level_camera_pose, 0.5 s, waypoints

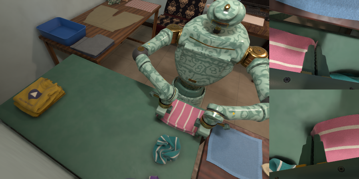R 174 744 424, -2 100 -4, 48 4 88, 2. L 364 744 317, -1 100 -4, -49 -4 -87, 2. Base. Camera 1541, 3 77 64, 100 -3 0
R544686356498600496548504588002 L591686329499600496451496413002 B500500500

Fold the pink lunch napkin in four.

R548679364493599488548514587005 L596679337494599488452486414004
